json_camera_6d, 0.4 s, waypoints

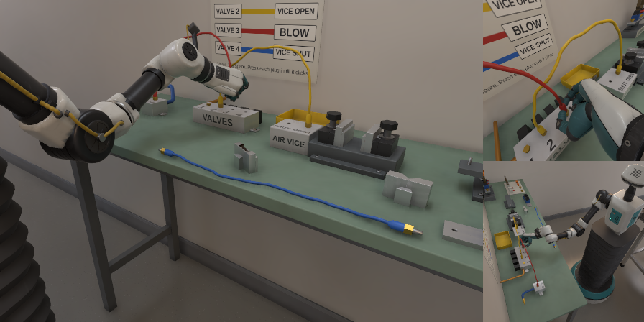R -28 -202 960, 6 28 96, 100 1 -7, 3, tips 17 33 106, 18 58 109, 7 45 63, -11 43 56, -22 42 51. Base. Camera 1181, 0 -91 -41
{"arm": {"position": [-0.028, -0.202, 0.960], "rotation": [0.033, -0.960, 0.276, 0.998, 0.014, -0.068], "gripper": 0.003, "thumb": [0.017, 0.033, 0.106], "index": [0.018, 0.058, 0.109], "middle": [0.007, 0.045, 0.063], "ring": [-0.011, 0.043, 0.056], "little": [-0.022, 0.042, 0.051]}, "base": [0.000, 0.000, 0.000]}

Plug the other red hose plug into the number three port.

{"arm": {"position": [-0.025, -0.193, 1.000], "rotation": [0.035, -0.967, 0.252, 0.998, 0.018, -0.067], "gripper": 0.000, "thumb": [0.019, 0.049, 0.097], "index": [0.022, 0.040, 0.097], "middle": [0.007, 0.045, 0.063], "ring": [-0.010, 0.043, 0.056], "little": [-0.022, 0.042, 0.051]}, "base": [0.000, 0.000, 0.000]}
